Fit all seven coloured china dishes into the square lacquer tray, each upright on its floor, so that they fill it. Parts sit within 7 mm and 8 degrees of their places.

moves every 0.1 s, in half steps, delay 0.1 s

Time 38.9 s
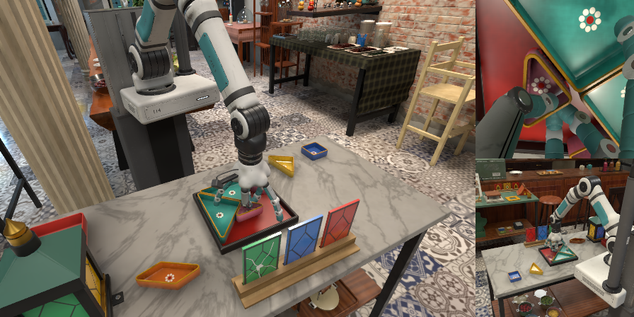C533 R503625382499600504533497594001t500492644i589471645m505507646r494507647l411471645e460488435

R493506503t499523483m485479481r514483485
R496502501502500500500t500508495m494492495r505494496
R496502501t500499500m501500500r500500499
Rr500500499
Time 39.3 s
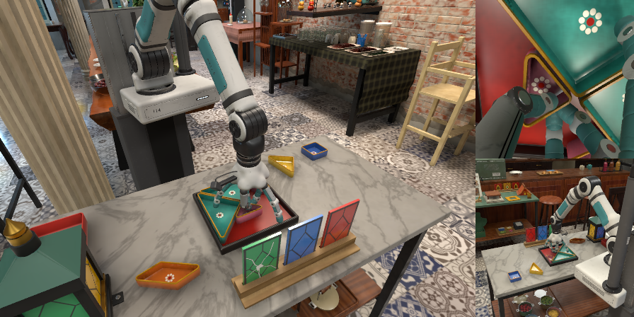C533 R503626383500600503532497595003t500491645i589471645m505507646r494508648l409471644e460488435

Rt500500499m500500499r500500499
Rt500500499m500500499r500500499
Rt500497499i503499499m502503499r499502499l499499500
hold
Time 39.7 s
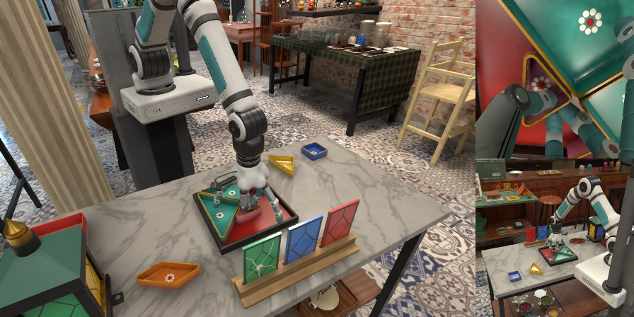C533 R503626383500600503532497595007t500489645i589471645m507509646r492509647l409471644e460488435

hold
Rt500500501
Rt500502500
R498498500t500502500
R498496500
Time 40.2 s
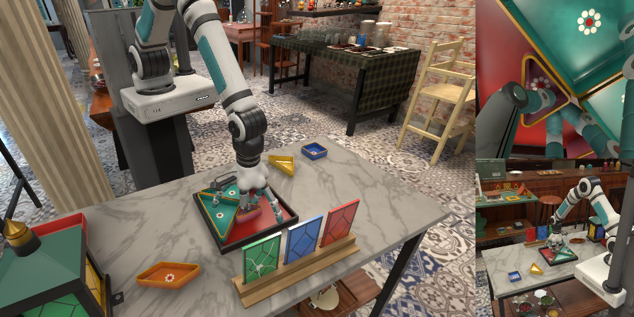C533 R503626383500600503532497595010t500488645i592470644m508511646r492511647l408471644e460488435

Rl500499499
hold
R498498502
hold
hold
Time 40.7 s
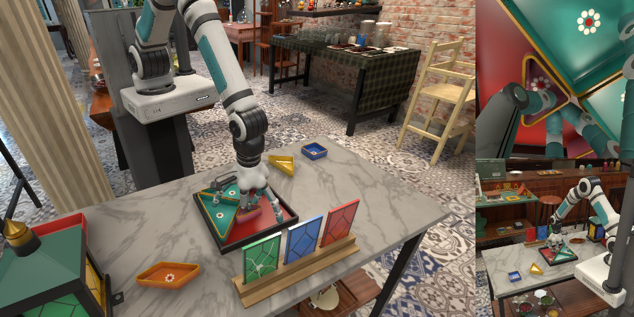C533 R503626383499600504533497594010t500489645i592470644m508511646r492511647l408470643e460488435

hold
R498488500l500500501
R500476502
R506464511500504500500t500499501i507498496m500500501r499502500l493498497
R519460523498508500500t500498501i513496492l488496493
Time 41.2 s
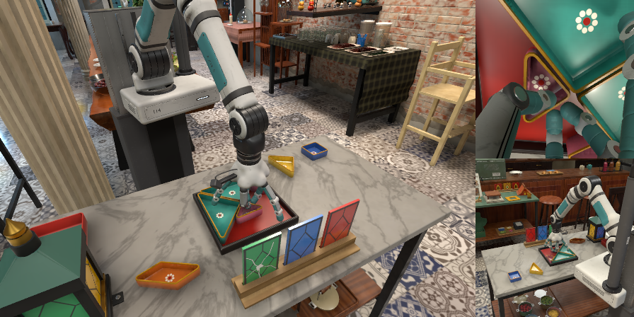C533 R503623383499600504533496594010t500489645i592470644m508511646r492511647l407470643e459486437

R536472542498512500500t500497502i514495491m500501501l487496492
R554488561498516502500i512496491l488496491
R568496575498520502500t500498501i509497493l491497492
R575498582496522501500i506498495
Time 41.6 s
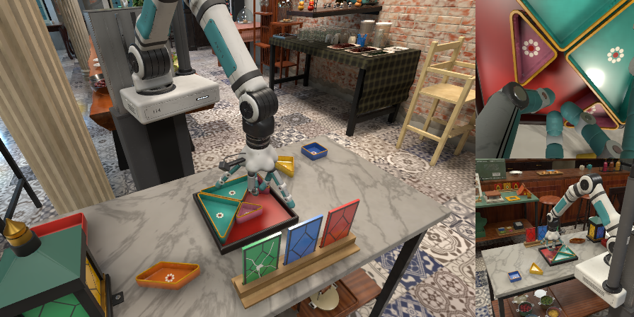C533 R513618394499600502543499590014t500486647i607465634m508512647r491512647l393465634e463483445

R574498584496524499500i504499496l496499496
R576498586498524500500
R576498586498522500500
R576498584498522502500i504499496l499500499
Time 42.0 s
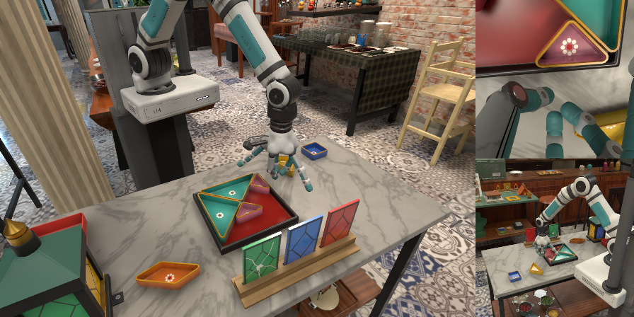C533 R529618412498600500558501581014t500485647i610465632m508512647r491512647l388464630e471484454

R576498584498522502500i504498496
R574498584498522502500
R574498584498522500500
R576498586498524500500i503499497
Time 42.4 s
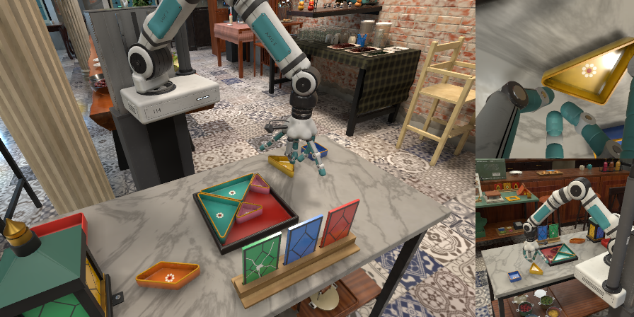C533 R546618431496600498571505571014t500485647i611464631m508512647r491512647l388464629e480487462

R576498586498524502500
R574498584498522502500
R573498580500522502500
R568498575500522502500
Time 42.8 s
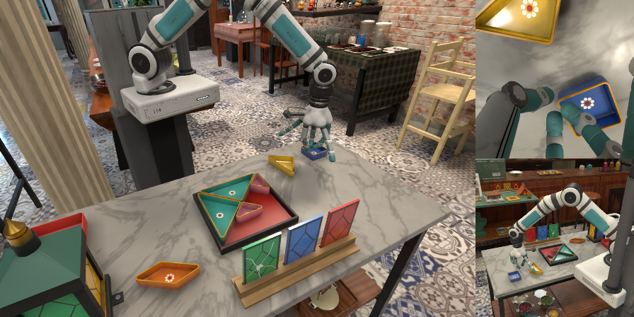C533 R561618447494600496581507559014t500485647i611464630m508512647r491513647l387464629e487492469

R552500558498516500500
R534504542498512500500
R517508523
R507512509
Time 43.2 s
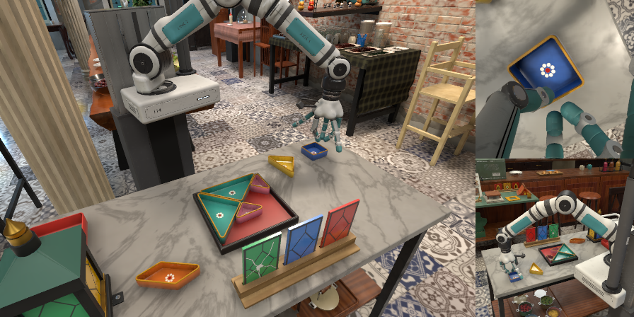C533 R573618461492600496587509548014t500485647i612464630m508512647r491513647l387464629e493500475

R500506502
hold
hold
hold
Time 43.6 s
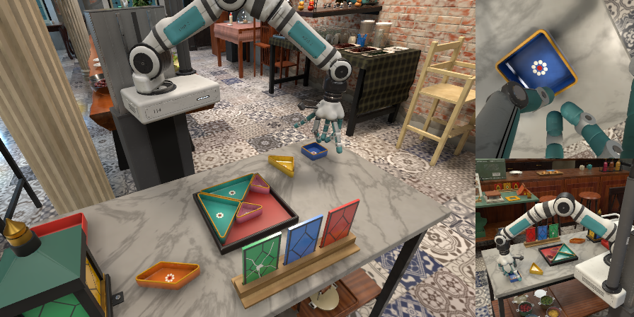C533 R574620462492600496588509547014t500485647i612464630m508512647r491513647l387464629e494501476

R498498500
R498500500500502500500
R498504498
R498512498500502498500
R500520498
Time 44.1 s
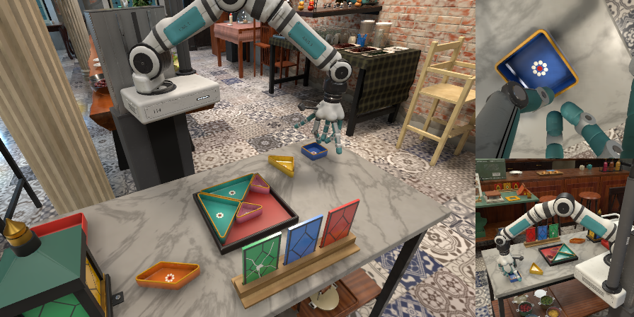C533 R574622461493600496588508546014t500485647i612464630m508512647r491513647l387464629e495502475

R500524500t500504500i501500499m498497500r502497500
R498524500t500505500m497496500r503496500
R496516499t500505500m497495500r503496500
R498506500t500505500m497495500r504495500
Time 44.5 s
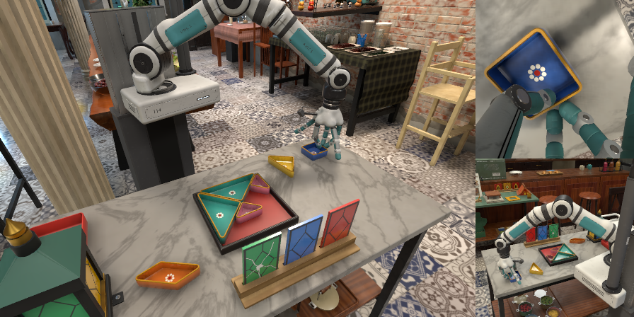C533 R575627461493600496589508546008t500489647i611464631m507510647r492510647l387464629e496505475

R498502500t500502499m496494501r504495499
Rt500500499m499499499r505494501
Rt500509495m494493494r505494495l500500501
Rt500522486i499500500m487484485r512484486l502500502
